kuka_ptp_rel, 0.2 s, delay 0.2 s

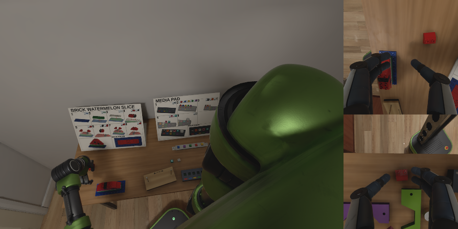R joints 74 -10 96 -43 -74 -136, 56 -530 911, -33 22 -92, 49 87 3, 44, tips 0 -31 145, 12 30 146, -12 30 147. L joints -13 11 84 15 -62 149, 568 97 957, -3 9 -100, 77 -64 -8, 44, tips 0 31 146, 12 -30 146, -12 -30 147. Torso joints 816. Base. Camera 87 -52 1814, 45 -41 -79, -68 -74 0

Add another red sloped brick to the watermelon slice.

R: GRIP(44.5)
L: PTP_REL {A1 -1.20, A2 4.47, A3 -9.48, A4 -3.82, A5 6.16, A6 -0.59}
L: GRIP(43.5)
